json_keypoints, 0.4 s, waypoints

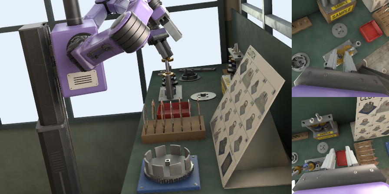R 404 -214 1125, 52 -14 -85, -26 -97 0, 34. L 423 87 997, 29 -45 -85, -84 -55 0, 23. Base. Camera 84 -1526 1341, 13 94 -30, 98 -17 -13
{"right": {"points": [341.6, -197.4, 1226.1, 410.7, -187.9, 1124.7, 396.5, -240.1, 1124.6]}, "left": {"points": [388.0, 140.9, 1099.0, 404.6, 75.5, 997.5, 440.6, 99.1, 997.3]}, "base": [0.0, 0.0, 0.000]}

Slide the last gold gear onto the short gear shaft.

{"right": {"points": [341.9, -197.8, 1226.0, 410.9, -188.2, 1124.6, 396.8, -240.3, 1124.4]}, "left": {"points": [385.9, 139.9, 1084.2, 413.4, 81.4, 982.6, 430.1, 92.8, 982.5]}}
